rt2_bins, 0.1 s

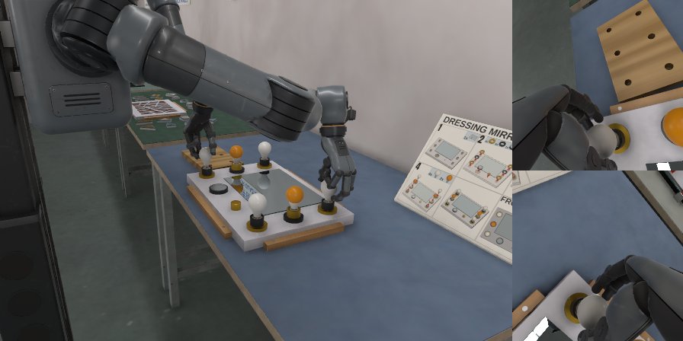R 605 -118 104, -12 39 -91, 8 -91 -40, 53, tips 17 12 124, 27 81 125, 6 82 125, -13 40 66. L 395 259 111, 10 -35 -93, 38 -85 36, 53, tips 16 -12 124, 27 -81 125, 6 -81 124, -13 -40 66. Base. Camera 19 -869 507, 41 84 -36, 90 -44 1

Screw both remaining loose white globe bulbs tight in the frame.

0 128 128 128 128 128 128 114 128 128 128 128 128 128 128 128 128 128 128 128 128 128 128 128 128 128 114 128 128 128 128 128 128 128 128 128 128 128 128 128 128 128
